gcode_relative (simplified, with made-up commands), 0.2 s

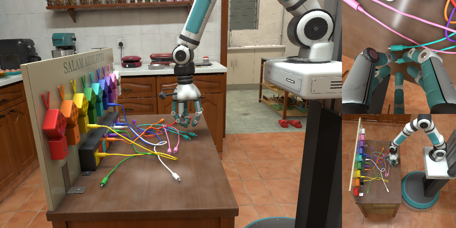R 460 -52 864, -6 7 -100, -48 -88 -3, 33, tips 0 -24 147, 23 -7 147, 14 20 147, -14 20 147, -24 -8 147. Base. Camera 515 908 1184, 1 -96 -28, -100 0 -4

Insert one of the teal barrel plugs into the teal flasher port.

G91 G1 X3.0 Y3.2 Z-7.2 A0.9 B0.6 C-3.6 S32.8
